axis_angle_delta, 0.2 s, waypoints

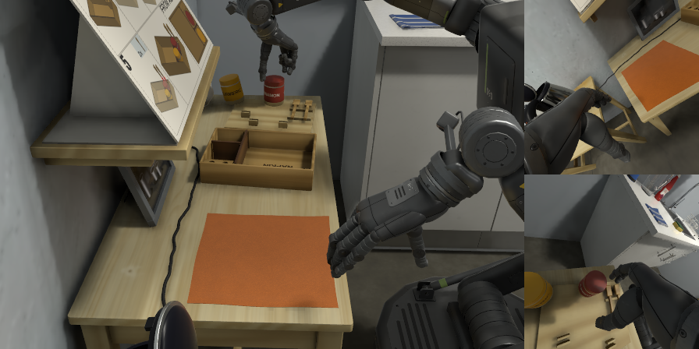R 557 -373 115, 5 3 -100, -68 -73 -5, 79, tips 15 0 125, 24 94 125, 6 94 126, -10 41 65, -21 39 59. L 403 431 158, 0 0 -100, -100 0 0, 96, tips 15 12 123, 21 -106 124, 4 -106 125, -13 -107 122, -28 -104 102. Base. Camera 542 985 641, 3 -85 -53, -100 -4 0

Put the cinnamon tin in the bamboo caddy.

right position: 0.2 -3.8 -0.4; rotation: -0.11 0.12 0.99 16.9; gripper: 8.0; thumb: 0.0 -0.1 0.0; index: 0.0 0.0 0.0; middle: 0.0 0.0 -0.1; ring: 0.0 0.0 0.0; little: 0.0 0.0 -0.1
left position: 0.0 0.0 0.0; rotation: 0.68 -0.73 0.04 0.1
base: 0.0 0.0 0.0
